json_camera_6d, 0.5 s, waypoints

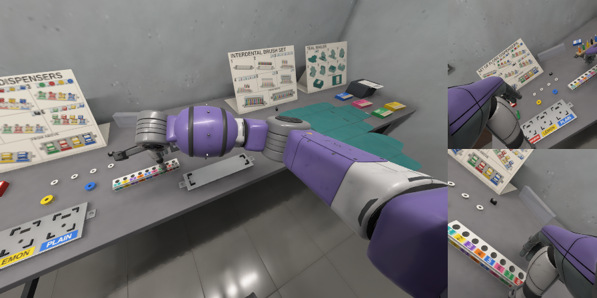R -216 42 514, 0 71 70, -52 -60 61, 56, tips 15 11 124, 21 82 125, 4 82 125, -12 83 122. L -439 80 87, 0 71 70, 43 63 -64, 96, tips 15 12 123, 21 -106 124, 4 -106 125, -13 -107 122. Base. Head -25 45. Camera 441, 0 -71 -70
{"right": {"position": [-0.216, 0.042, 0.514], "rotation": [-0.853, 0.367, -0.370, -0.521, -0.602, 0.605], "gripper": 0.056, "thumb": [0.015, 0.011, 0.124], "index": [0.021, 0.082, 0.125], "middle": [0.004, 0.082, 0.125], "ring": [-0.012, 0.083, 0.122]}, "left": {"position": [-0.439, 0.080, 0.087], "rotation": [0.903, -0.302, 0.306, 0.430, 0.633, -0.643], "gripper": 0.096, "thumb": [0.015, 0.012, 0.123], "index": [0.021, -0.106, 0.124], "middle": [0.004, -0.106, 0.125], "ring": [-0.013, -0.107, 0.122]}, "base": [0.000, 0.000, 0.000], "head": [-0.445, 0.778]}

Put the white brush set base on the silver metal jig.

{"right": {"position": [-0.247, 0.053, 0.503], "rotation": [-0.857, 0.362, -0.366, -0.515, -0.605, 0.608], "gripper": 0.056, "thumb": [0.015, 0.011, 0.124], "index": [0.021, 0.082, 0.126], "middle": [0.004, 0.083, 0.125], "ring": [-0.012, 0.083, 0.122]}, "left": {"position": [-0.439, 0.080, 0.087], "rotation": [0.903, -0.302, 0.306, 0.430, 0.634, -0.643], "gripper": 0.096, "thumb": [0.015, 0.012, 0.123], "index": [0.021, -0.106, 0.124], "middle": [0.004, -0.106, 0.125], "ring": [-0.013, -0.107, 0.122]}, "base": [0.000, 0.000, 0.000], "head": [-0.443, 0.777]}
